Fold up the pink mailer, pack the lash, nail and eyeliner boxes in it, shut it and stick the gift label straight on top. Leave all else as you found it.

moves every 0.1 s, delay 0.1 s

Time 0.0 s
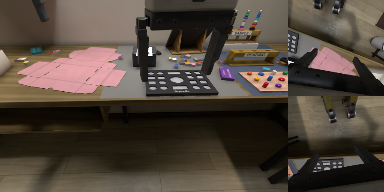C540 R516532304500600500402500482110e586490294 L434514327500600500402500482110e413478261 E489539

hold
E509495
E530485
E551474
E557470
E542478
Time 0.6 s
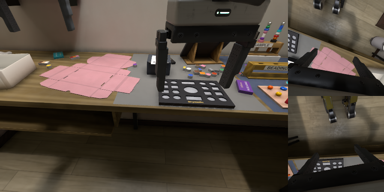C536 R526534301500600500400500496110e594491281 L448515335500600500400500495110e418479272 E497536

hold
hold
hold
hold
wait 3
B500500504
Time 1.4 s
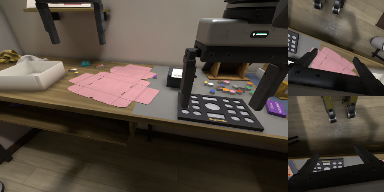C533 R534535297500600500400500507110e599492270 L460517339500600500400500506110e424480280 E503532

B500500511
B500500521
L499500500 B500500529
B500500537
R499500500 B500500545
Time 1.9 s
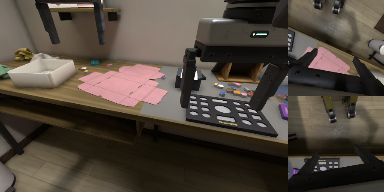C533 R534535297500600500400500507110e600492268 L460517339500600500400500506110e425480281 E503532

B500500553
L499500500 B500500559
B500500564
B500500569
B500500574
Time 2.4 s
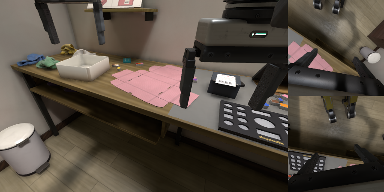C533 R533535297500600500400500507110e600492267 L460517339500600500400500506110e425480282 E503532

L499500499 B500500577
B500500578
B500500580
B500500580
B500500579
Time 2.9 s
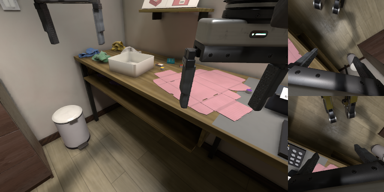C533 R533535297500600500400500507110e601492267 L460517339500600500400500506110e425480282 E503532

B500500577
B500500575
B500500572
B500500567
L501500500 B500500561
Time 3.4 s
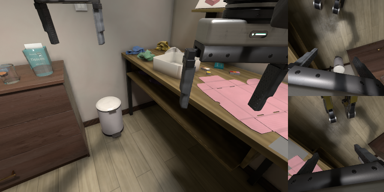C533 R533535297500600500400500507110e600492267 L460517339500600500400500506110e425480282 E503532

B500500555
B500500548
B500500541
B500500533
L501500500 B500500524
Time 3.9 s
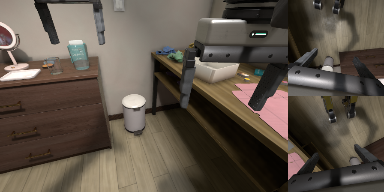C533 R533535297500600500400500507110e600492269 L460517339500600500400500507110e424480281 E503532

B500500515
R501500500 L501500501 B500500507
L501500501 B504500502
B513500501
B525500502
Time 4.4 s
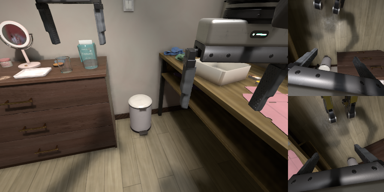C533 R534535297500600500400500507110e599492270 L460516339500600500400500507110e424481280 E503532

B536500503
B545500504
B553500505
B559501506
B562501506
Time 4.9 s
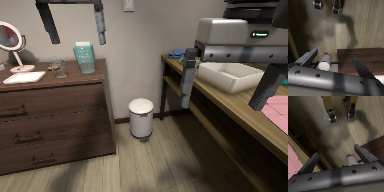C533 R534535297500600500400500507110e599492266 L460517339500600500400500507110e424481277 E503532

B564500506
B565500506
B564500506
B560500506
B554500505
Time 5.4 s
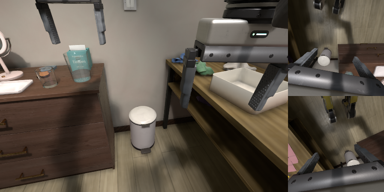C533 R534535297500600500400500507110e599492266 L460517339500600500400500506110e424480277 E503532

B546501504
B537501503
B528500503
B518500502
hold
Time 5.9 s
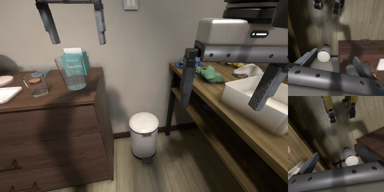C533 R534535297500600500400500507110e599492269 L460517339500600500400500507110e424480279 E503532

B500500496
B499500489
B500500480
B501500472
R501500500 B501500465
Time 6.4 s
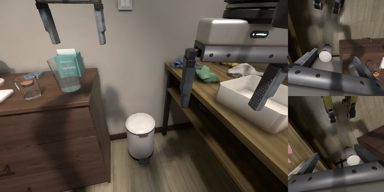C533 R534535297500600500400500507110e599492271 L460517339500600500400500507110e423480279 E503532

L501500500 B500500458
B500500451
B500500445
B500500439
R500500499 L501500500 B500500434
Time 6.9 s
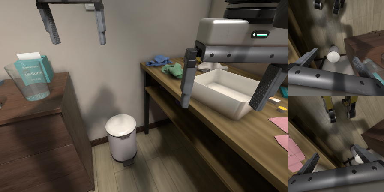C533 R534535297500600500400500507110e598492272 L460517339500600500400500507110e422480278 E503532

R501500499 B500500430
B500500426
B500500423
B500500421
B500500419
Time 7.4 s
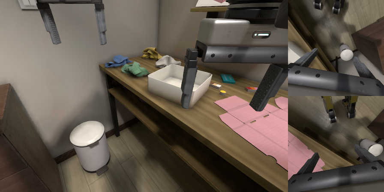C533 R534535297500600500400500507110e598493273 L461517339500600500400500506110e422480278 E503532

B500500419
B500500419
B500500420
B500500422
B500500425
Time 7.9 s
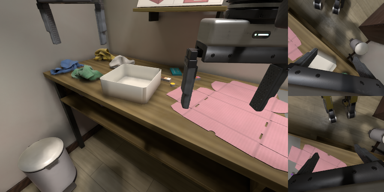C533 R534535297500600500400500507110e598493273 L461517339500600500400500506110e422480278 E503532

B500500428
B500500432
B500500437
B500500442
B500500448
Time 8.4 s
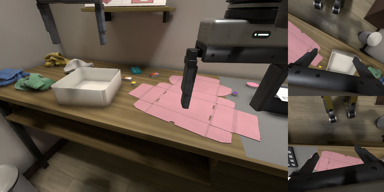C533 R534535297500600500400500507110e599493272 L461517339500600500400500506110e423481278 E503532

B500500455
R499500500 L499500500 B500500462
B500500469
B500500477
B500500485
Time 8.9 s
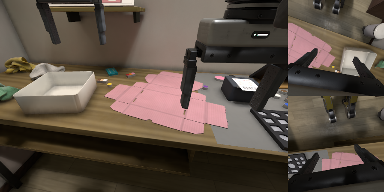C533 R534535297500600500400500507110e599493271 L460517339500600500400500507110e423481279 E503532

R499500501 L499500500 B500500493
hold
L499500500
hold
hold
R506506512502507502460 L503509513502493497460e497508508
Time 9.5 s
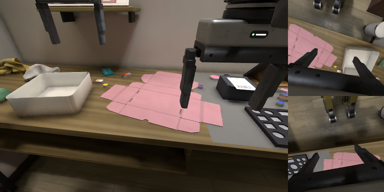C533 R534535297500600500400500507110e599492270 L460517339500600500400500507110e424481280 E503532

R512511525504515503460 L506519526505486494460e496514514
R514514530505518504460 L507523531506483493460
R514514529505517504460 L506522529506483493460
R514513529505517504460 L507521529506483493460e497515514
R514513529505518504466 L507522530506483493470
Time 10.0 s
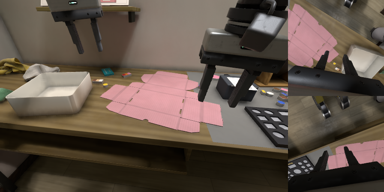C533 R539540309495600507405493530034e604497269 L463525351509599509402510483030e423486286 E503532

R514513529505517504500 L507522530506483493500
R514513529506517504500 L507521529506483493500
R514513529505517504500e505506499 L507522530506483493500
R514513528505517504500e503504500 L506522530506483493500
R514513529505518504500 L507521529506484493500e503516512
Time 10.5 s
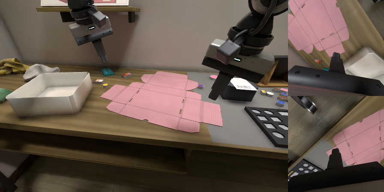C533 R547548325492598519421482559000e607502269 L467538368516596524415526455000e423493292 E503532

R513513529505518504500 L507521529506484493500
R513513529505517504500 L506522530505483493500
R514513528506517504500 L507521530506483494500
R514514528506517504500 L507522530506483494500
R514513529505517504500 L507522529506483493500e511519512
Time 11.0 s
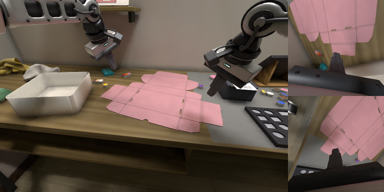C533 R555555341493595531446470579000e608506271 L471550384518590539437541434000e428502299 E503532

R513513529505517503500 L506522529506483493500
R513513528505517503500 L507522529506484493500
R514513528505517504500e494503508 L507521530506484493500
R514513529505517504500 L507521530506483494500
R514512529506517504500 L507521530506483494500
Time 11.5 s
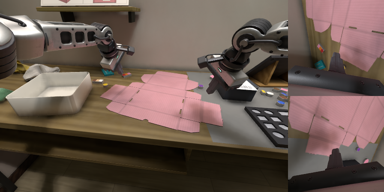C533 R563563357498591541477460589000e606509276 L475562401515583553467555423000e437513305 E503532

R514513529505517504500 L506520528506484494500
R514513529505517504500 L503513517504490496500
R512512526505516504500
R507507515504510502500
R502502505
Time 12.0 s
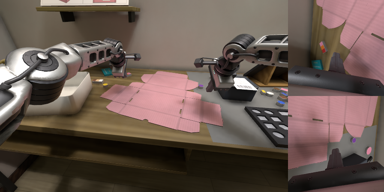C533 R570570372506587549509451587000e601513282 L477570412509578562489563423000e451526308 E503532

R501500501
R500500500500500500500
R500502499 L500503500
R499514498 L500515498
R499527497 L499527497
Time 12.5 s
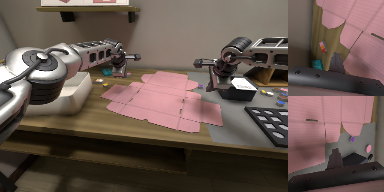C533 R571571374507586550512450586000e600514283 L477571412509578562489563423000e451526308 E503532

R499529498 L499529498
R500523499 L500523499
R500513500 L500512500
R500504500 L500504500
hold
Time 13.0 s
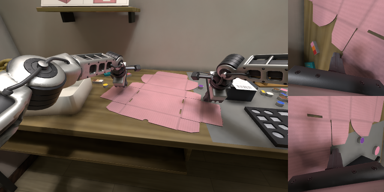C533 R571582373507586550512449585000e601518284 L477582411509577563489563423000e449529309 E503532

hold
R498502497 L499502497
R497500493 L497500493e483492499
R496500490 L492500482e468484498
R496500490 L489500473e458479494
R496500490 L489500469e458482491
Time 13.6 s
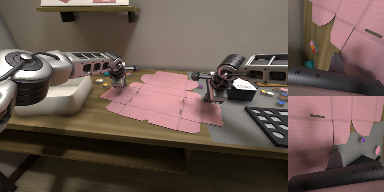C533 R570581371507586550512449585000e602517283 L475581407509577563489563423000e441525308 E503532

R496501490 L490500468e464484490
R497501489 L491501468e469485488
R497501489e503495496 L491502467e470492488
R497501489 L492502467e472494488
R497502489 L493502467
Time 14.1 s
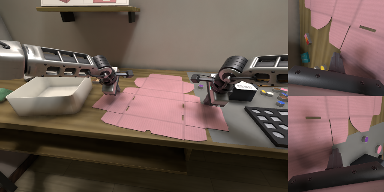C533 R568581365507586550512449585000e604515281 L469581390509577563489564424000e421516302 E503532

R498502489 L494503467
R499502490 L495503469e477502489
R499502493 L497502480e483507493
L499502493
hold
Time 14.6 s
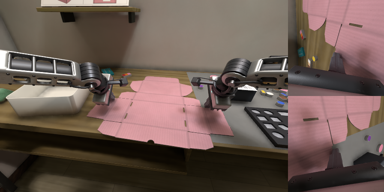C533 R567581360507586550512449585000e606514278 L466581374509577563489564424000e409515296 E503532

hold
R493491500493500504500 L503483496496504494500
R483481501488500508500 L507467489493509489500
R467482501487499509500 L515470475492510487500
R457494501486499510540 L523486462492510487540
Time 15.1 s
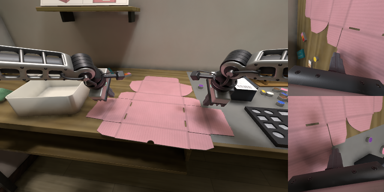C533 R563577360502591542515458590000e604513280 L467574371519579558489560421000e404514293 E503532

R453501501486499510540 L527495456492510487540
R453501501487499509540 L527496454492510487540e486504489
R453501501487499509513 L527496454492510487540e488503490
R454503501487500509500 L527496454492510487540
R461510500489500508500 L528497454492510487500
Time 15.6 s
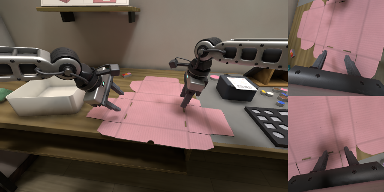C533 R538576361484597517518486597050e588516292 L481569348548579539487550415068e395515286 E503532

R471517500492499506500 L528498455493510487500
R485513500496500504500 L529505458494508489500
R496507501 L529515465495506492500
R501511501 L523530481e510507513
R501519500 L515540499499501499500e513511516
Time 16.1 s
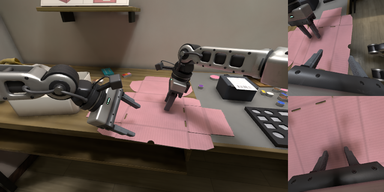C533 R525581361474597505519500598050e578523298 L497571324568570521483543411080e393521286 E503532

R501520500 L508529509e510509512
L504509513e505504506
L502486513e502496501
R501520500 L502472512e502490499
L503467520501499502500e506485501
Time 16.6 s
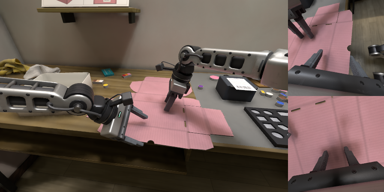C532 R525582361473596505519500598050e578524298 L501580327569570519483542411081e398523292 E503532

L505469528501497504500
L506476536499496506500
L507488541497496508500
L507501541495496509500
L507512539493496509500
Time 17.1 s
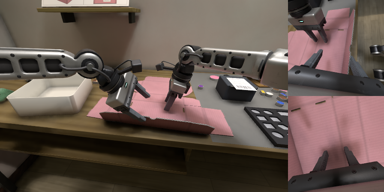C532 R525582362473596506520500598050e578524298 L503566340561577519481537409081e407517296 E503532

L506525533494497508500
L504529524496498505500
L500514504500499500500
L497499490505500497500
L496490481507501495500
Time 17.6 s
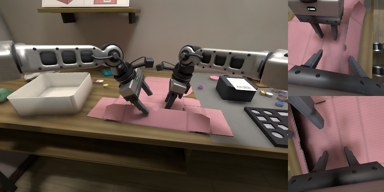C532 R525582362473596506520500598050e578524299 L506571352553584514482527405080e418519303 E503532

L495485478507501495480e476487484
L493499478503499502500
L491516478498497510500
L489526476495496515500
L490525478496496515500
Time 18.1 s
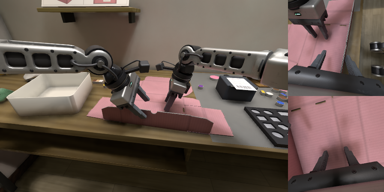C532 R525582362473596506520500598050e578524298 L502570339551584519482532407060e410513297 E503532

L494515487498497509500
L498506497
hold
L500501502499500500460
L500501501499500500460
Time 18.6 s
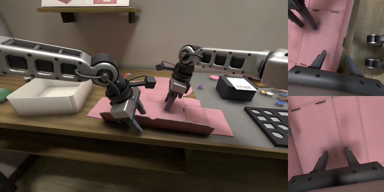C532 R525582362473596506520500598050e578524298 L499577332538591518482527405060e413510297 E503532

L500501501500500500460
L500501502500500500481
L500501502
hold
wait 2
R504509499495501504500
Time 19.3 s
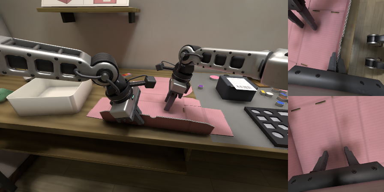C532 R525582362473596506520500598050e578524298 L499577333538590518482527405002e413510297 E503532

R507497498491504510500
R511487497489505513500
R512479497489506513500 L499502499
R512479495489506513500 L499502490
R515482492490505514500 L499502481499499500500
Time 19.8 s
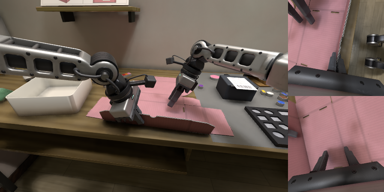C533 R528576360457590494525518595050e581526297 L499577332538591518482527405002e413509297 E503532

R518485489490505514500 L499502476499499500500
R520488487489506513500 L499502475499499500500e497491494
R520490486489506513500 L499502475499499500500
R521490486490505514500 L499502475499499500500
R521490485490505514500e523506486 L499502476499499500500
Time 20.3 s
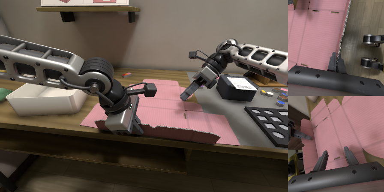C533 R538568354434573484527543586050e592530293 L499577320538591519484527405002e411505294 E503532

R521490485490505513500 L499502476
R521490486489505513500 L498502475499499500500
R521490486489505513500 L499503477
R521489486490506513500 L500507486499499500500
R521490486490506514500 L500512495
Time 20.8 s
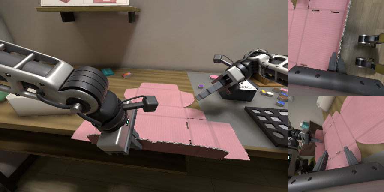C533 R550562346416550480521565573050e603534285 L498577308537591520486527405002e410502291 E503532

R521490486490505514500 L500515500
R520493486490505513500 L500515503
R516507489492504510500 L501514505e504506506
R508521493494502507500 L501512506e504505505
R489517499 L501508505e502503503
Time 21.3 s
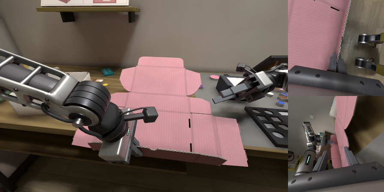C533 R561559338405525482510580559050e612541276 L498583308537591520486526405002e411505294 E503532

R471507502 L500504502e501501501
R462501503
R462502504
R463502504
R466501503500501500500
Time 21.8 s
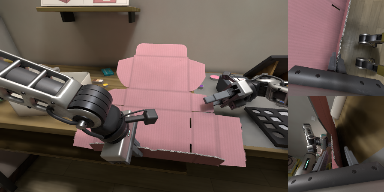C533 R547564339404522482508582557050e610544278 L498585309537591520486526404002e412505294 E503532

R479501502
R493500501
hold
R500500500500500500460
R500501500500500500460
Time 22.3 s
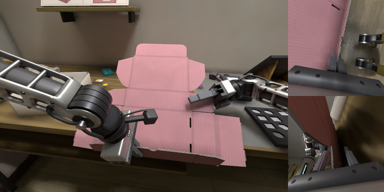C533 R537564340404522483508582557050e608544280 L498585308537591520487526404002e412505294 E503532

R500501500500500500465
hold
hold
hold
L501501502500500500540
L501501502500500500540
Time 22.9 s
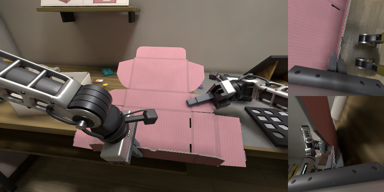C533 R537564340404521483508582557002e608545280 L498585308537591519486526404002e412505294 E503532

L500501501500500500540
R500499500 L500500500500500500521
hold
hold
L497493499
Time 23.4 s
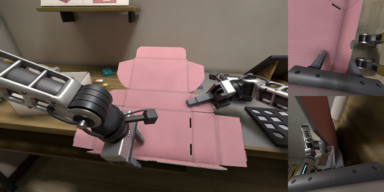C533 R537564340404522483508582557002e608544280 L498585309537591519487526404060e412505294 E503532

L492480496
L489471494
L488469494
R502501501504499499500 L485476505501501498460
R504502505512499498500 L481486524503502495460
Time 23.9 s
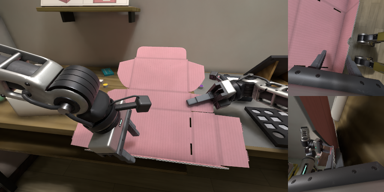C533 R537564340404521483508582556002e608545280 L494574307537591519487526404060e405502288 E503532

R505503508517499498500e500495501 L478493539505502494460e474517486
R506505510518500498500 L477496542506502494481e478518488
R507507510518500497500 L478495542506502493500e481519490
R507509510519500497500 L478496542505503493500
R506510510519501497500 L477496542506503494500
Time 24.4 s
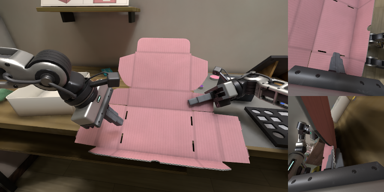C533 R540566344405529489510564576002e609543280 L482569325548584525486536408000e392511281 E503532

R506510509519501497500 L478495542506502494500
R506512507519500497500 L478495542506502493500
R506513507519500497500 L479496542506503493500
R506513506519500498500 L484501543505502495500
R506514505519500498500 L493507544504501497500
